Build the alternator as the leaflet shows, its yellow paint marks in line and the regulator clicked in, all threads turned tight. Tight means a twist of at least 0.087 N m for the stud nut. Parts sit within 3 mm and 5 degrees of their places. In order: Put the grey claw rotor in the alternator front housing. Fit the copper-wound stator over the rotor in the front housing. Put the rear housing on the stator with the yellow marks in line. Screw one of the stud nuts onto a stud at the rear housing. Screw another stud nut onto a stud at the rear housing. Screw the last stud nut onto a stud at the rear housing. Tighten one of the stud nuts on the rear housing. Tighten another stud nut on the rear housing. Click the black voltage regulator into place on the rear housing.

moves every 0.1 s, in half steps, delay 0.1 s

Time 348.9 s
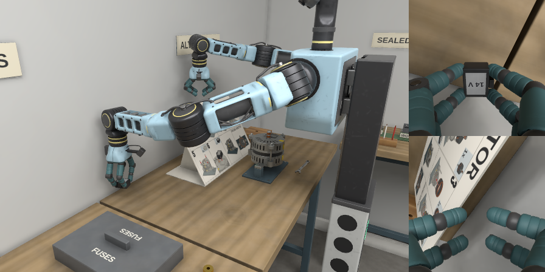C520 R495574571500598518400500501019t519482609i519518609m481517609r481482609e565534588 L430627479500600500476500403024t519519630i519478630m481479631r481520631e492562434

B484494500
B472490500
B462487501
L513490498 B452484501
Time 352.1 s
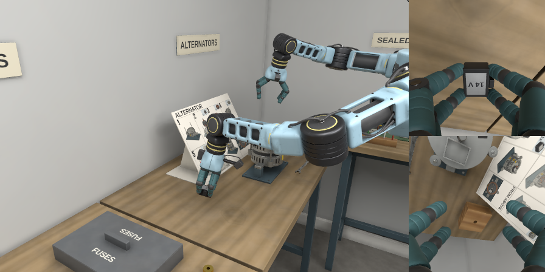C520 R567572559480596520404476517081t519451629i519549630m481548629r481451629e646536582 L502624462475597506474499403024t519519630i519478630m481479631r481520631e568561403

R540474604472580583500 L561444558529516575500
R540474616464586578500 L576442580526516554500
R539474626456594566500e609522532 L583444593524516527500
R541476633451598553500e586514519 L585448600519514506500
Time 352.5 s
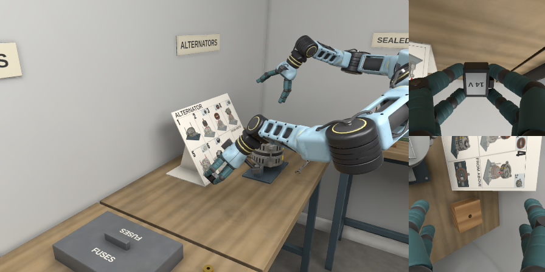C520 R573567576447580526443443559112t519434631i519566631m481566631r481434631e669543594 L509614470436574523467500406024t519519630i519478630m481479631r481520631e575559389

R541478636448600547500e568508511 L585452600515514492500
R543482637450602546500e558506507 L585454600514514488500
R541486633453598549500 L585454600514514488500
R539488626457592550500 L585454600514514488500
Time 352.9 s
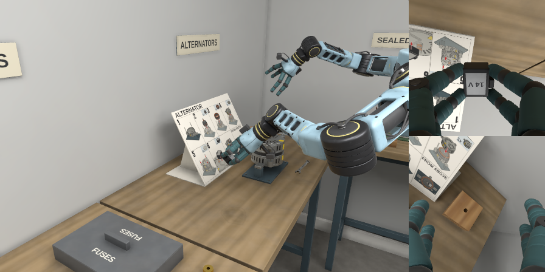C520 R580563603442572539513461591112t519434631i519566631m481566631r481434631e685545597 L525605490439571536459511410024t519519630i519478630m481479631r481520631e572563396

R534492608465578550500 L585452600514514488500e476522565
R529496589472564545500 L586454598514514488500e476520570
R521498566482546538500 L586452598515514489500
R516498547488532527500 L586452598515514489500
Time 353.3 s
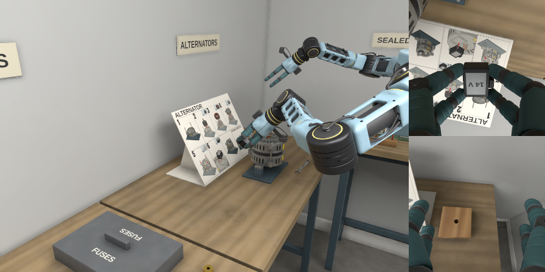C520 R585562620443566549556488582112t519434631i519566631m481566631r481434631e690546597 L538598505446571545454520414024t519519630i519478630m481479631r481520631e569566404

R510498525494518516500 L583452598515514489500
L583454598515514489500e490516588
L583454598515514489500e494512592
L583458596511514488500e497504598
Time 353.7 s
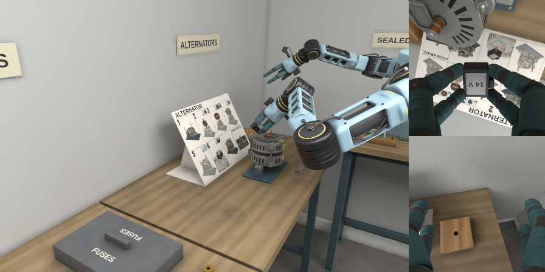C520 R587562626443562554569500573112t519434631i519566631m481566631r481434631e693547597 L554589525456570556448531420024t519519630i519478630m481479631r481520631e567570423

L570474583483514477500
L552492567453512465500
L535508548430512458500t500469484m500547464
L523516532422512455500
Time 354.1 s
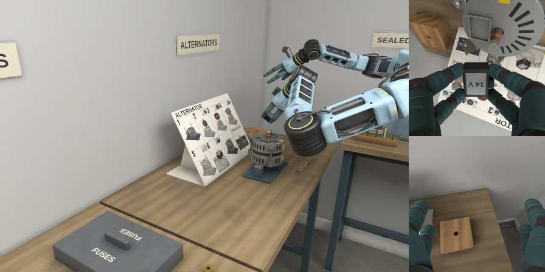C520 R587562626443562554569500573112t519434631i519566631m481566631r481434631e693547597 L565586538468579553447531421024t519519630i519478630m481479631r481520631e566568439

L515520519427512458500
L510522509438510464500
L507526504458508475500
L504528498474504484500
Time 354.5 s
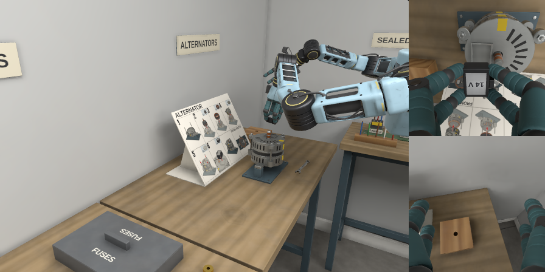C520 R587562627443562554569500573112t519434631i519566631m481566631r481434631e693547597 L569590543495599511446507416024t519519630i519478630m481479631r481520631e571558464

L503520497487502493500
L500510497494500497500
hold
L500500497
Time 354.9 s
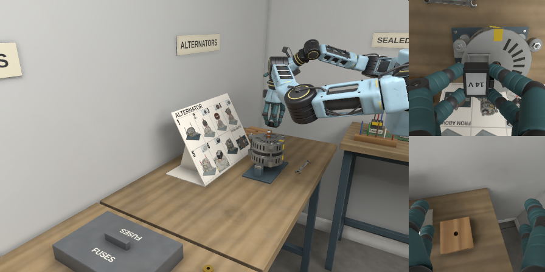C520 R587562626443562554569500573112t519434631i519566631m481566631r481434631e693547597 L569594543500600502445502417024t519519630i519478630m481479631r481520631e573557467

hold
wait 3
R500496494 L497500494
hold
L497500494
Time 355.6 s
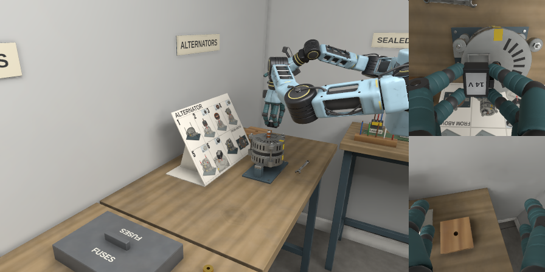C520 R587562626443562554569500573112t519434631i519566631m481566631r481434631e692547597 L569594543500600502445502416024t519519630i519478630m481479631r481520631e573557467

hold
R501498496
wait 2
L501512499495500512500
L501528499491500522500
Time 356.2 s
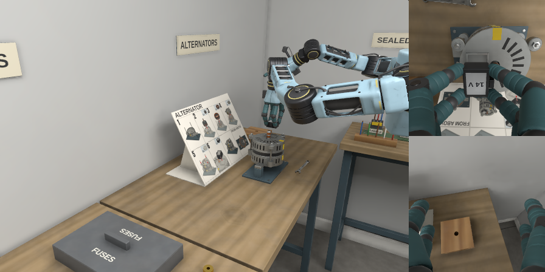C520 R587562626443562554569500573112t519434631i519566631m481566631r481434631e692547597 L568594542500600502445502416024t519519630i519478630m481479631r481520631e573557467

L503536500490500523500
L503534500494500516500
L503522497498500509500
L500510494499500504500
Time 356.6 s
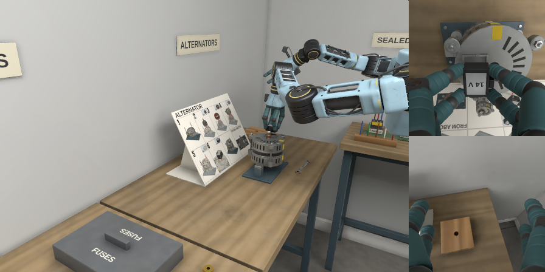C520 R587562626443562554569500573112t519434631i519566631m481566631r481434631e692547597 L568599543489599497445492417024t519519630i519478630m481479631r481520631e574558468

L500502494
hold
Lt500470485i500548464
hold
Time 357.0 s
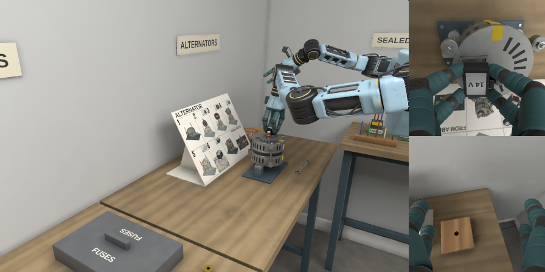C520 R587562626443562554569500573112t519434631i519566631m481566631r481434631e692547597 L568601543487599497446490417024t519519630i519479630m481479630r481520631e575558468

L501500499
L501504499
L501508499
L503508497
L503506497
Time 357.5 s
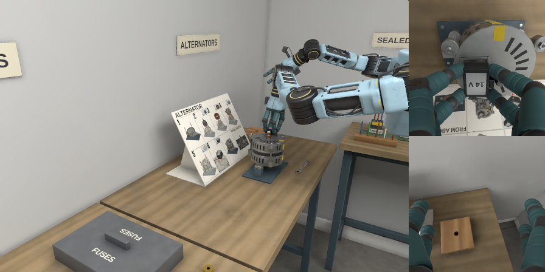C520 R587562626443562554569500573112t519434631i519566631m481566631r481434631e692547597 L568602543487599497446490417024t519519630i519479630m481479630r481520631e575559469

L503504497
L506502497
hold
L506500497503502497500
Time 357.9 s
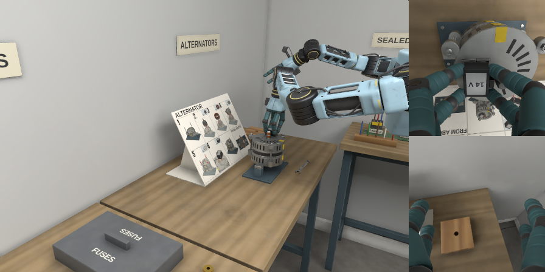C520 R587562626443562554569500573112t519434631i519566631m481566631r481434631e692547597 L569603543487599497446490417024t519519630i519479630m481479630r481520631e575559469

L501500496507502490500
L498502496508502483500
L497502494509500478500
L498504496508500483500
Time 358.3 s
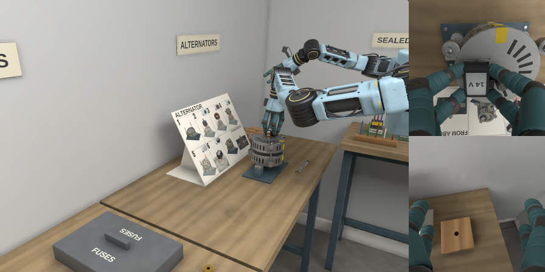C520 R586562626443562554569500573112t519434631i519566631m481566631r481434631e692547597 L568603543495600500445497417024t519519630i519479630m481479630r481520631e574560467

L498506496505500488500
L501510496
L503510497
L503514497
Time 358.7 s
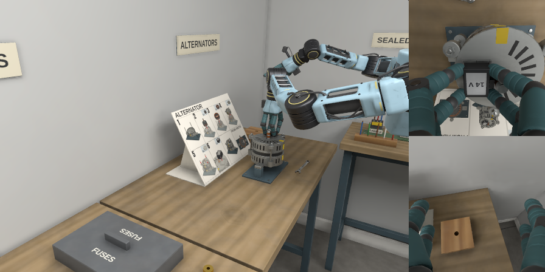C520 R587562626443562554569500573112t519434631i519566631m481566631r481434631e692547597 L568604543500600503445502417024t519520630i519479630m481479630r481520631e574561465

L503516497
L503520497
L503524497t500467481i500547467m500546467
L503526497
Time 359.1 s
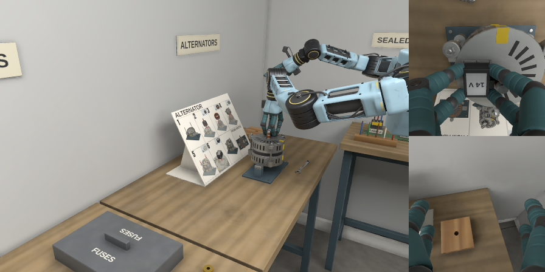C520 R587562626443562554569500573112t519434631i519566631m481566631r481434631e692547597 L568604543500600503445502417024t519520630i519479630m481479630r481520631e574561466

L503530497
L503530497
hold
L501500499
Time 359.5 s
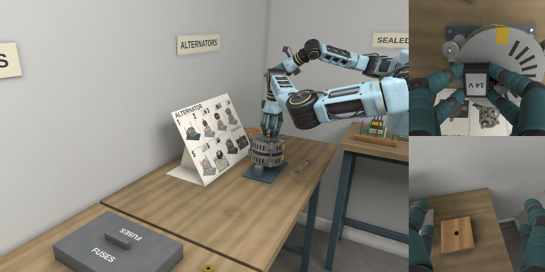C520 R587562625443561554569500573112t519434631i519566631m481566631r481434631e692547597 L568604542500600503445502417024t519519629i519479630m481479630r481520630e574561466

hold
hold
hold
R503498497
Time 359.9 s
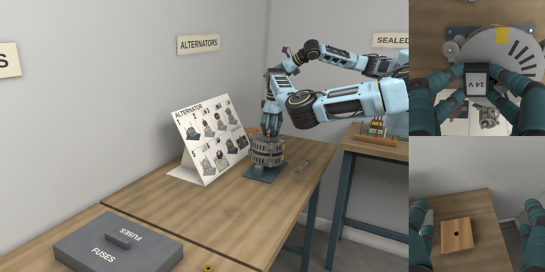C520 R586562626443562554569500573112t519434631i519566631m481566631r481434631e692547597 L568604543500600502445502417024t519519629i519479630m481479630r481520630e574561466

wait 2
L503500497
L503498497
L503496497
hold
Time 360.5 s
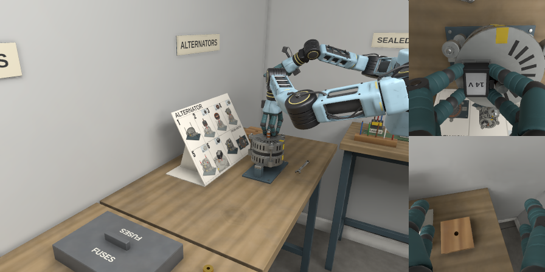C520 R587562626443562554569500573112t519434631i519566631m481566631r481434631e692547597 L568604543500600502445502417024t519519629i519479630m481479630r481520630e574561466

hold
Lt500481492i500530486m500530486r500470486
Lt500498499i500503499m500503499r500497499
Lt500502500i500498500m500498500r500502500
Lt500503500i500496500m500496500r500504500
Lt500509500i500491500m500491500r500509500
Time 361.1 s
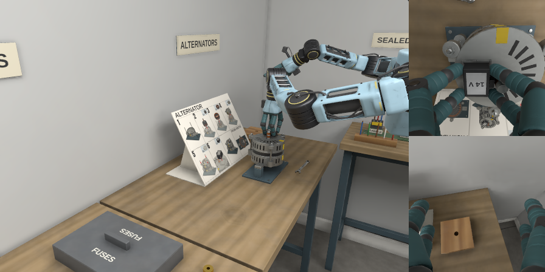C520 R587562626443562554569500573112t519434631i519566631m481566631r481434631e692547597 L568604543500600502445502417029t519522630i519476631m481477631r481523631e574561465

L503498497t500511501i500491500m500491500r500511500
Lt500508501i500494500r500508500
Lm500497500r500504500
L500492497r500501500
